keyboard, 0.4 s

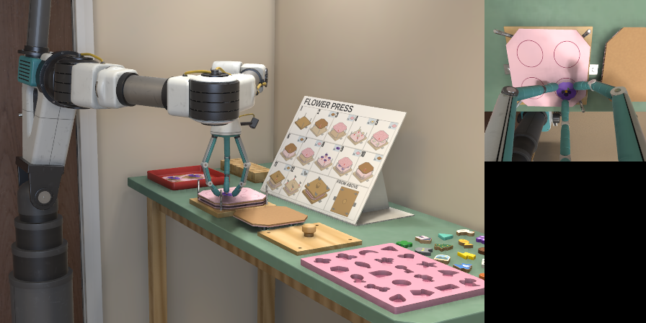R -40 464 1976, 0 100 0, -3 0 -100, 33, tips 0 -22 199, 21 12 199, -19 11 200. Base. Camera 518, 0 19 98, 100 0 0

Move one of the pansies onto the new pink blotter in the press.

> f3 z4 thumb 0 -4 0 index 3 1 0 middle -3 1 1
